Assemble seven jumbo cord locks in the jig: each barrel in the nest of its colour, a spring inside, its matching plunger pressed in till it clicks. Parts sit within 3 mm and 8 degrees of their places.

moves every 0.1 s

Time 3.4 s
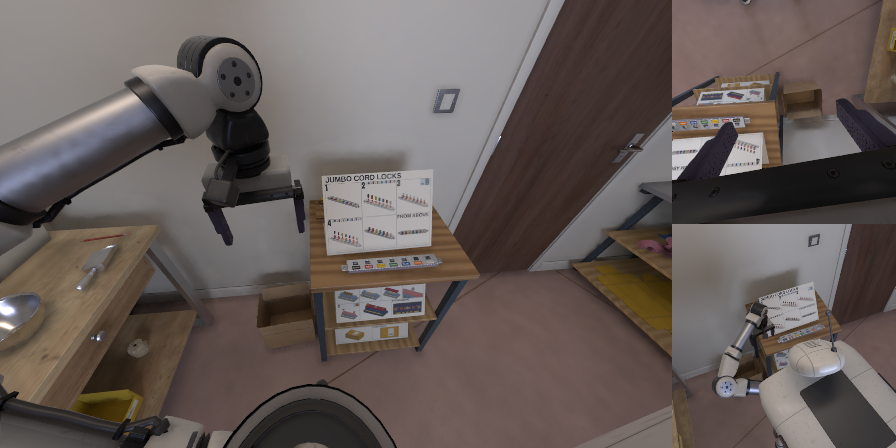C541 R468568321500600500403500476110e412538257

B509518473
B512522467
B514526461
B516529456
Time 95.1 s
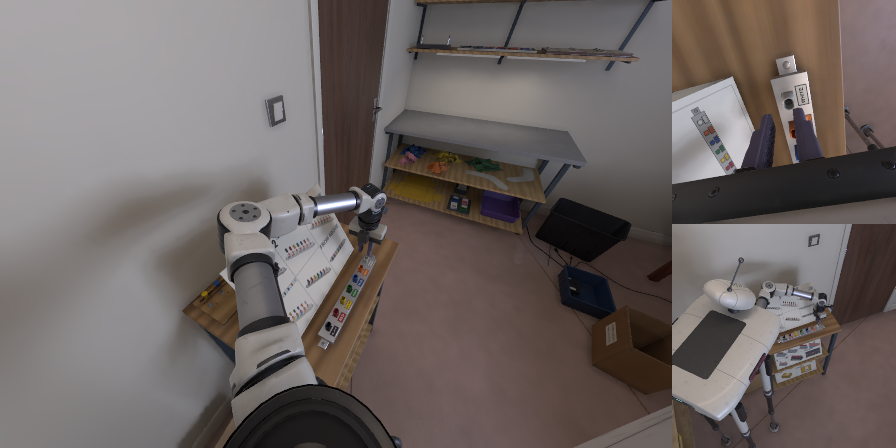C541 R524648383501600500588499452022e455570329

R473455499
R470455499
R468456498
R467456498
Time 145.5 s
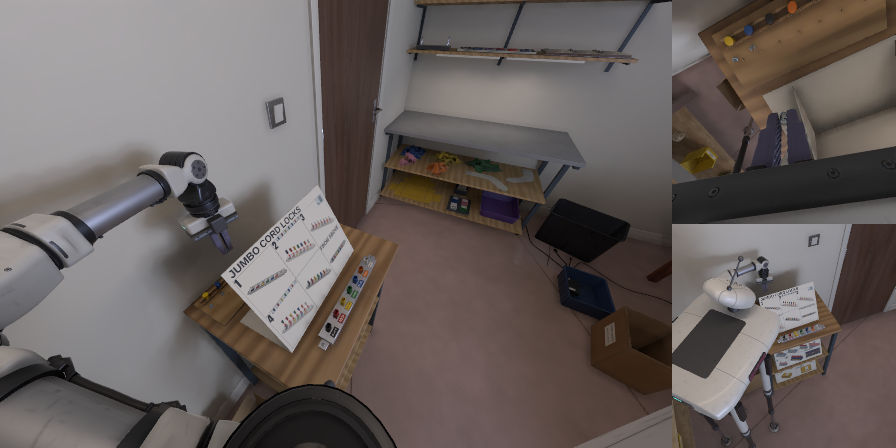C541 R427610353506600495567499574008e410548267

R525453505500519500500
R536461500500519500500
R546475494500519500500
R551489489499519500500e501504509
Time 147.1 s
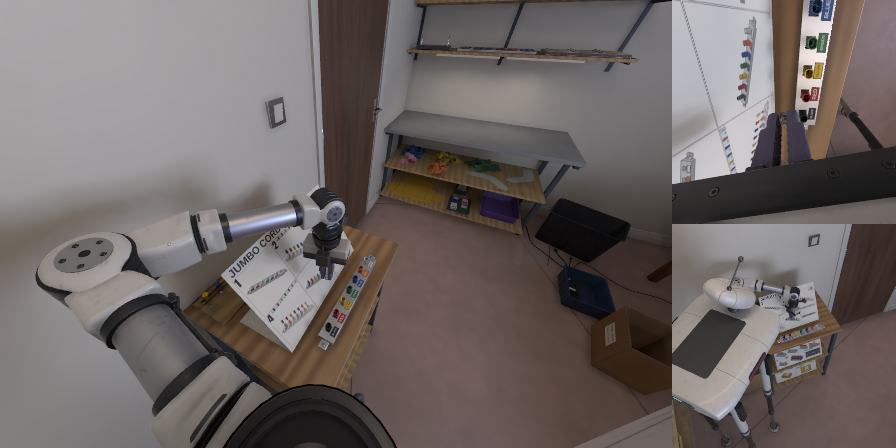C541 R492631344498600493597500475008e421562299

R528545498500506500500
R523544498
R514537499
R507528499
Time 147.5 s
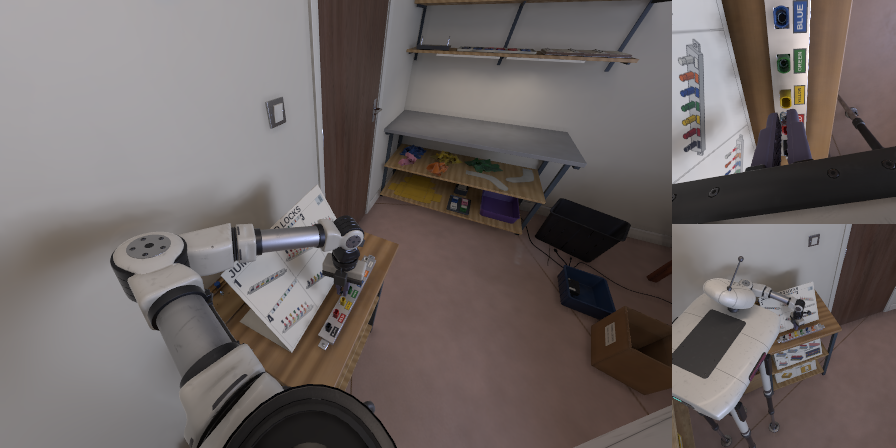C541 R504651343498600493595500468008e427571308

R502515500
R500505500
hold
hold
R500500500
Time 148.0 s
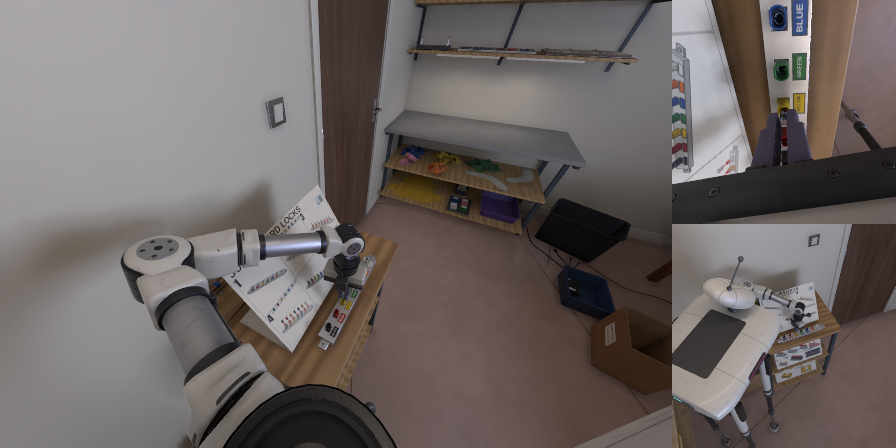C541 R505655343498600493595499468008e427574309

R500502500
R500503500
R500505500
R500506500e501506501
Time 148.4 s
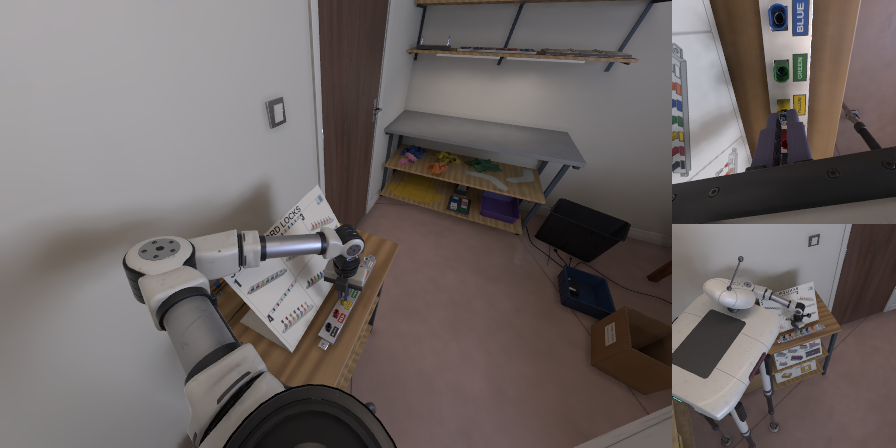C541 R505657343498600493595499468008e428574309

R500506500e500508500
Re500503500
hold
hold
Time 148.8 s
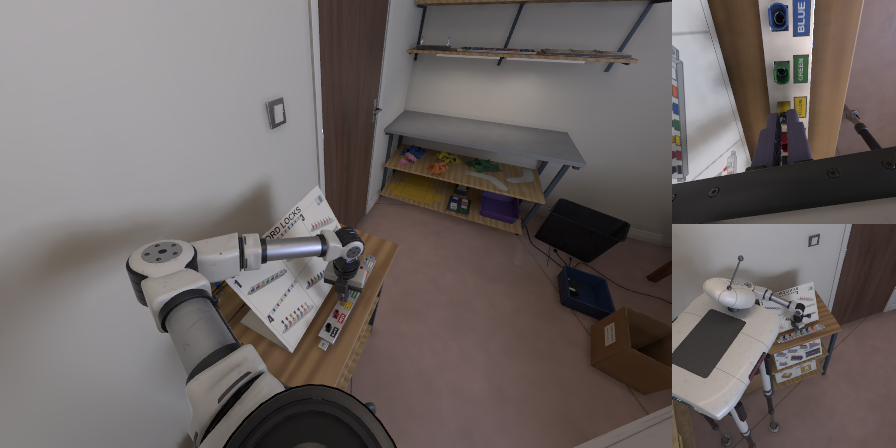C541 R505659343498600493595499468008e428576309

hold
R500500500500501500511
hold
hold
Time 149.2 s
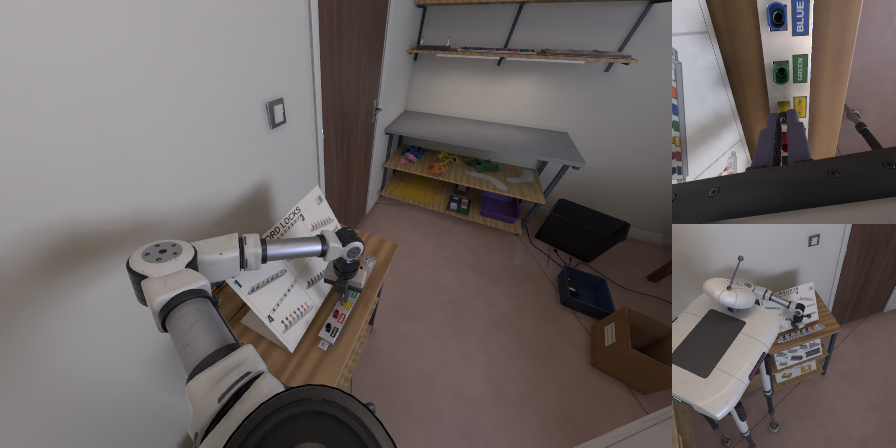C541 R505659343498600493594499467008e428576309

hold
hold
hold
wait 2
R500490500
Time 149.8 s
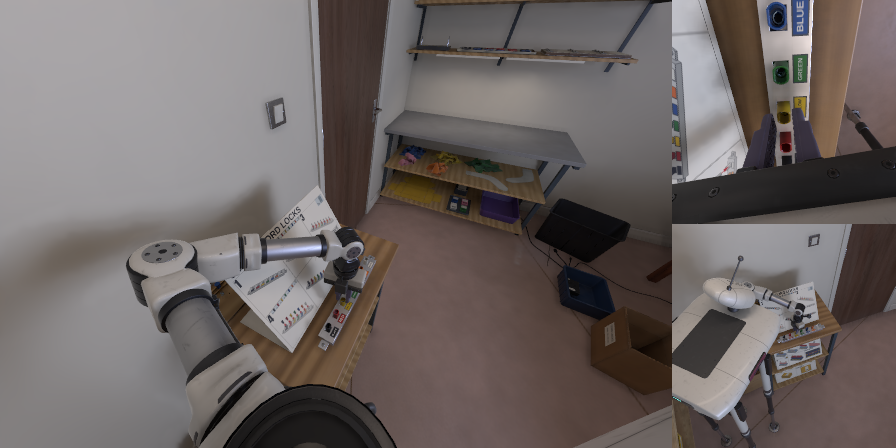C541 R505659343498600493594499467019e428576309

R498478500
R493466500
R487459500
R480455501500503500500
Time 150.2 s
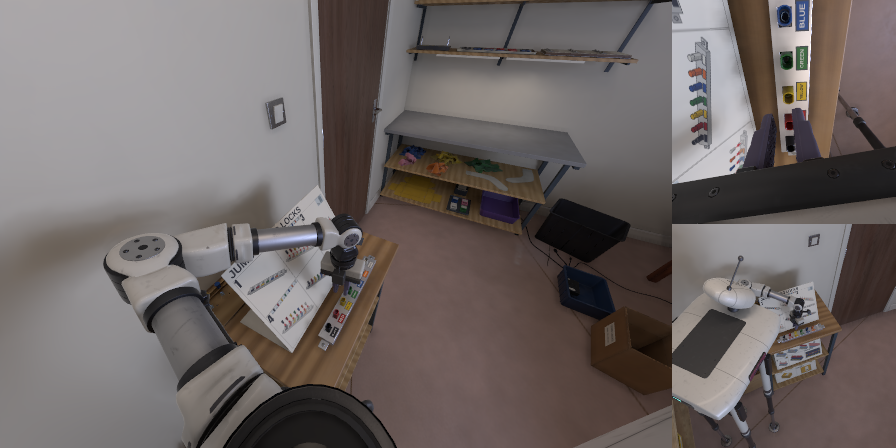C541 R502646343498600493594500467019e425569306

R475454501500508500500
R472454500500514500500e485481474
R471454500500517499500
R470455501500519499500
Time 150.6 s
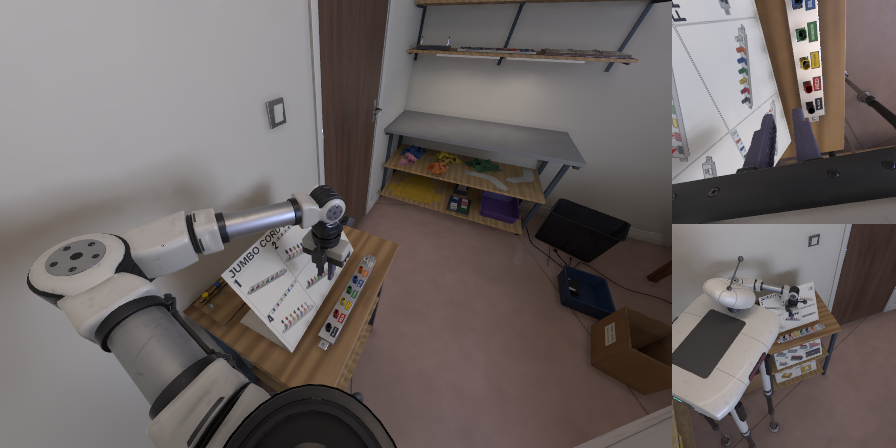C541 R490626343497600495587500451019e419560295

R469456502500519499500
R467457502500520499500
R465459502500520500500
R461463504501519500500
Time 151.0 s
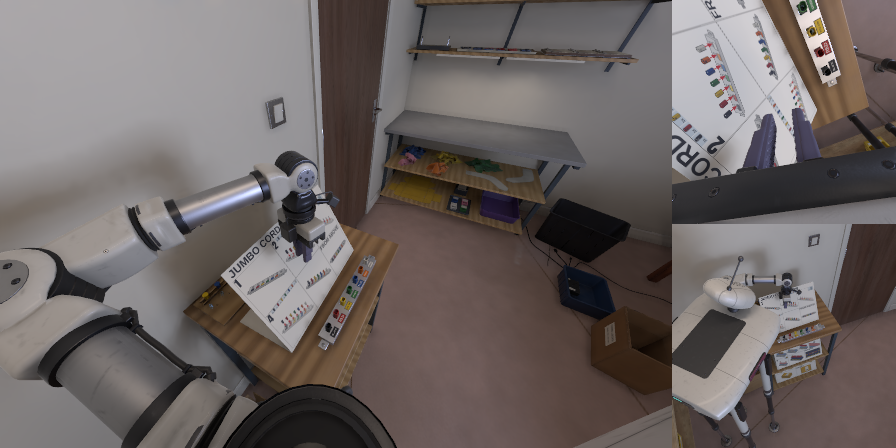C541 R476608344497600497570500428019e414554284

R458468506501519499500
R454474508500519499500e493495478
R452480509500519499500e496490479
R450487511500519500500e496496483
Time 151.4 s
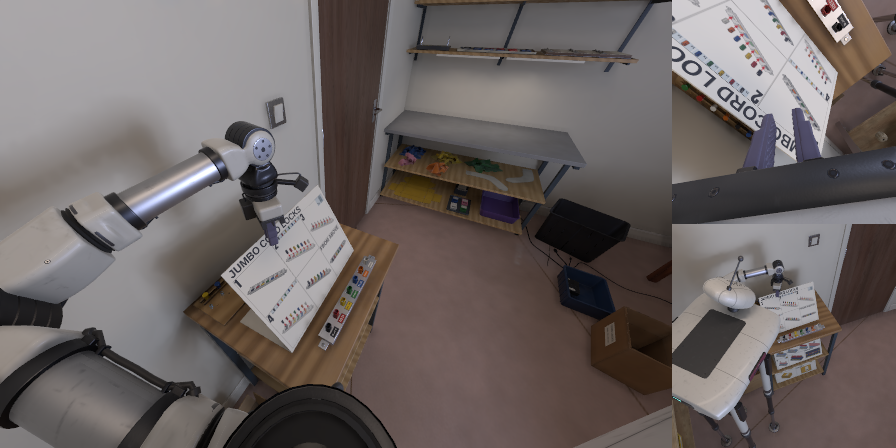C541 R457596348498600498547499412019e411552274

R448494512500520500500
R448503512500520499500e496503489
R448510511501519499500e497499489
R451518509501519500500
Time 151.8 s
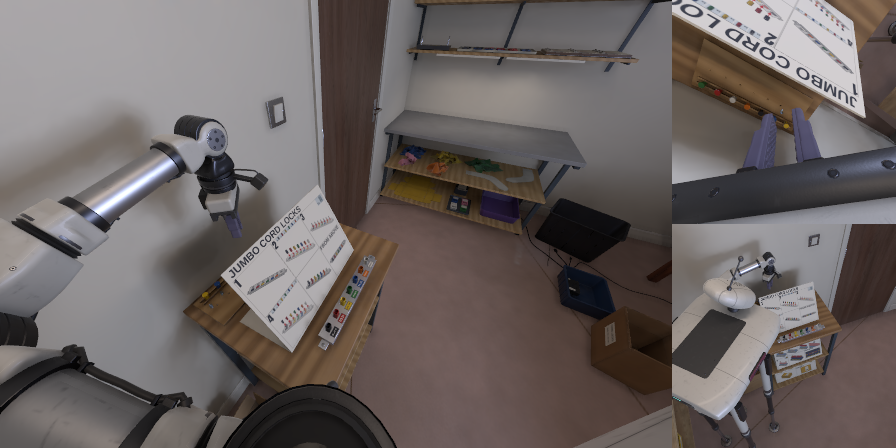C541 R436596353499600499521499402019e409553269

R455526507501520500500
R462536504500520499500
R467542500500519499500
R474546498501519500500
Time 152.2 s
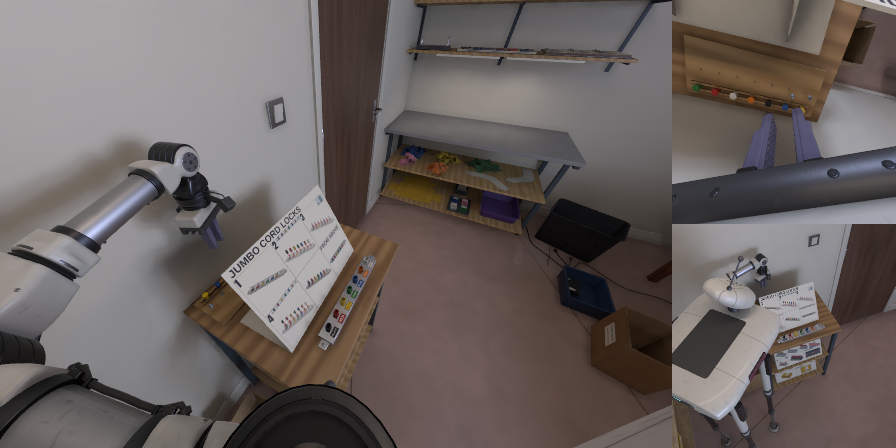C541 R419610355501600500492500400019e406563267

R478549497501519500500
R481550496500516500500
R483551496500511500500
R485551496500506500500
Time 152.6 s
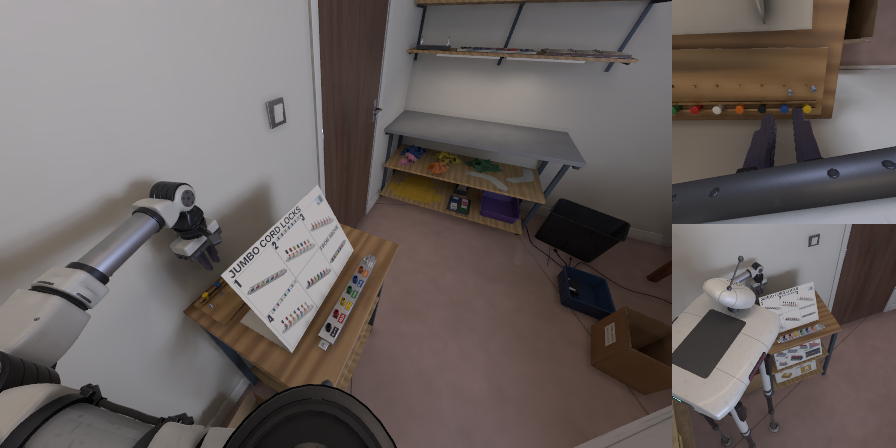C541 R411631353501600500470501405019e404574264

R487551497
R490549498
R494546498
R497538499
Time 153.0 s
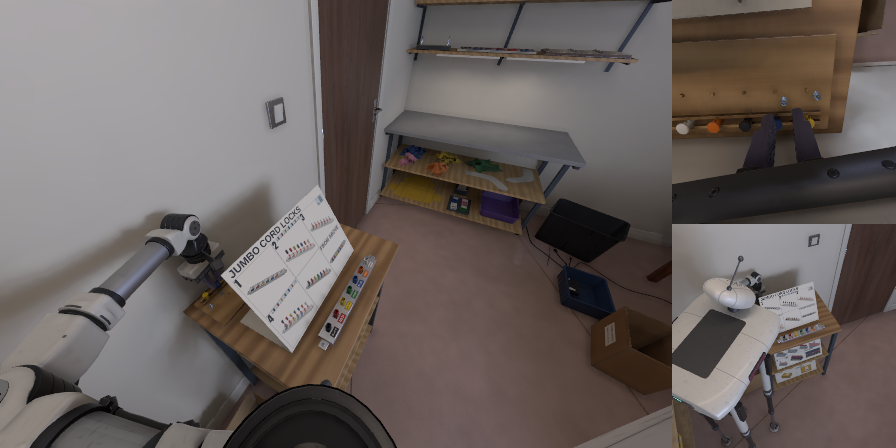C541 R406652352502600500468501405019e405584263

R499528499
R500515500
R501505500
hold
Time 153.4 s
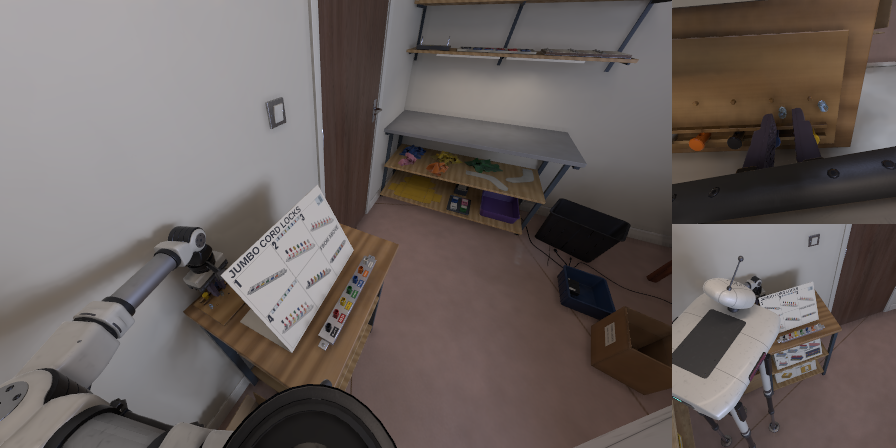C541 R406660352502600501468501405019e405588263

hold
R499504501
R499509502
R500510502
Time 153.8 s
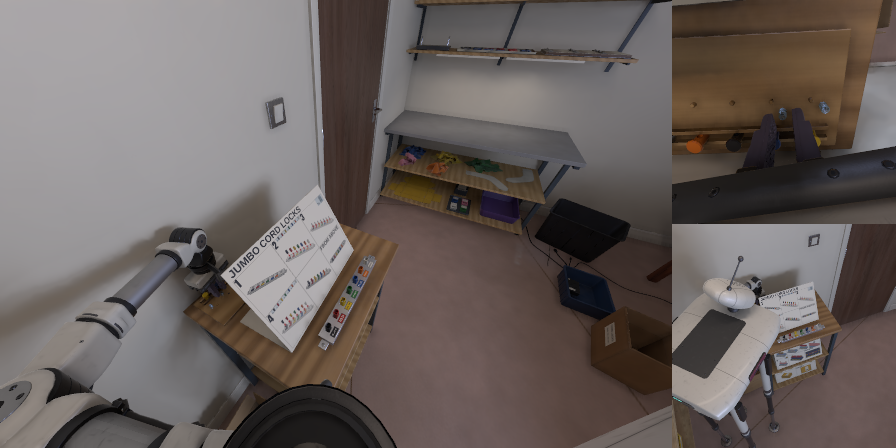C541 R406661353502600500468501405019e405589264

R500507501
R500505500
R500504500
hold
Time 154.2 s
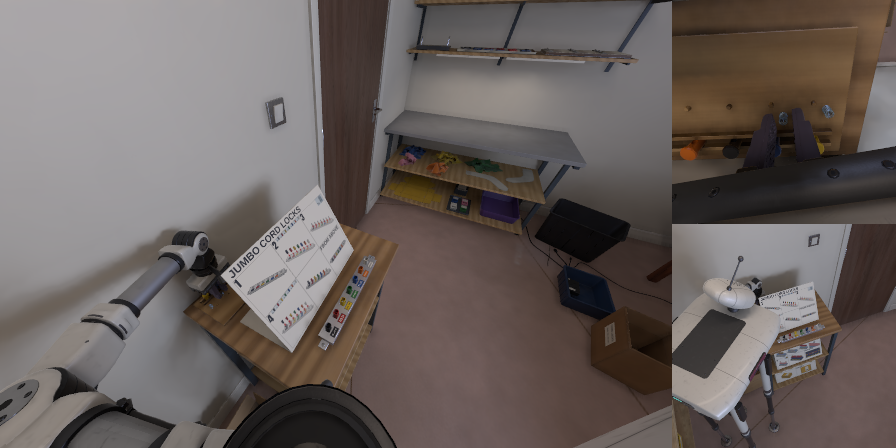C541 R406664353502600501468501405019e405590264

hold
R501500500500500500481
hold
R500500500
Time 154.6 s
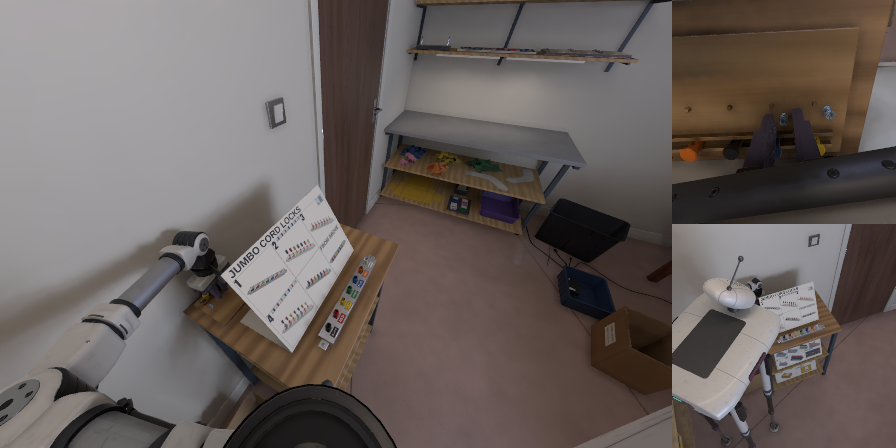C541 R406664353502600501468501405019e405590264

hold
hold
hold
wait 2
R500489500
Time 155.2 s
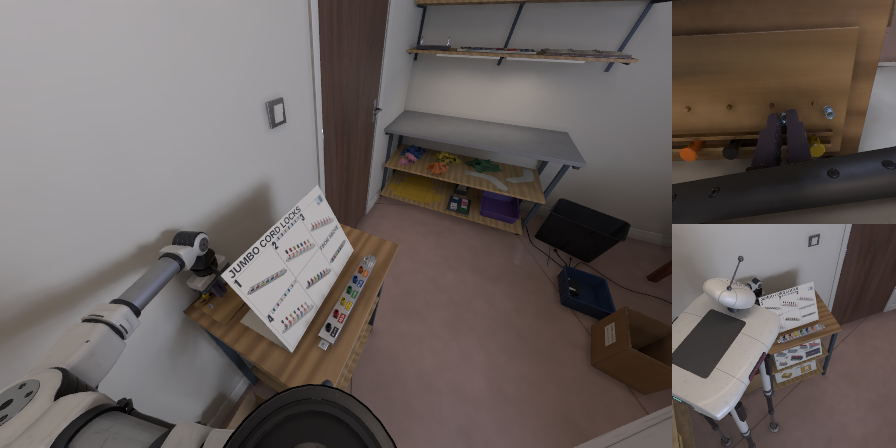C541 R406664353502600501468501405008e405590264

R500477500
R500464501e498485499
R501457501e498481499
R504450501e499477499
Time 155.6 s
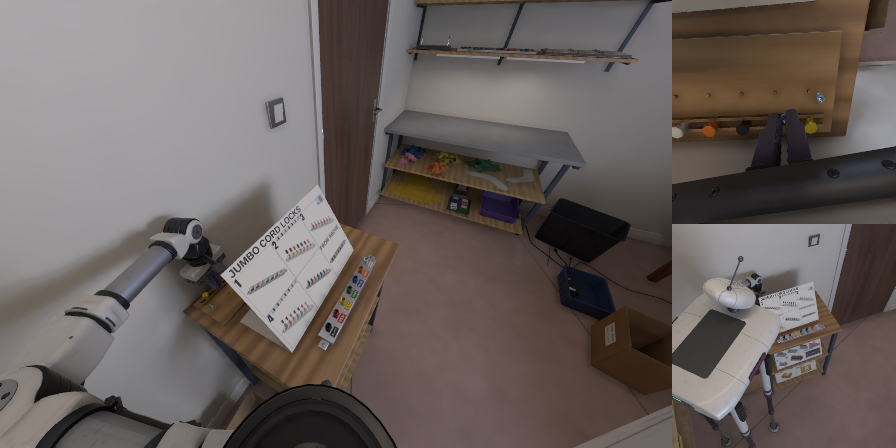C541 R406650353501600501468501405008e405583263

R507447500
R510447501
R513449501
R515448502
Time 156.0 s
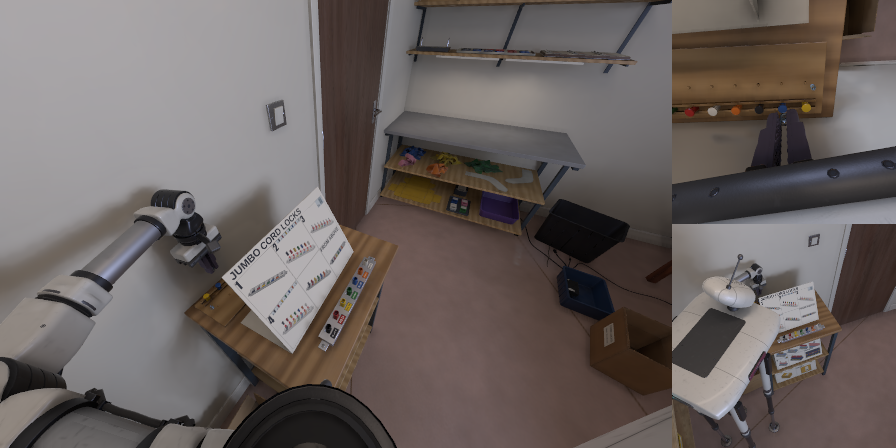C541 R410630353501600501468501405008e404574263

R517449501
R519449500500497499500
R522451500500494499500
R527455498499491500500
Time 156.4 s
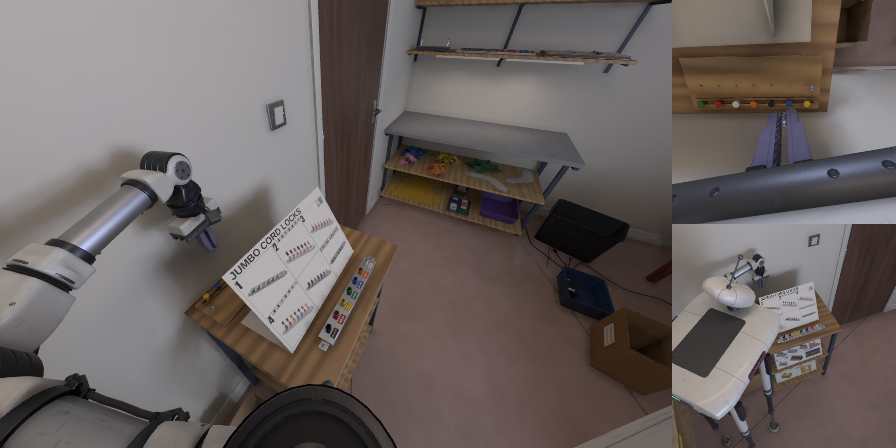C541 R418609353502600501472501404008e406563265

R533460494499489500500
R541468490500487500500
R546477488500487500500
R549489486500487500500
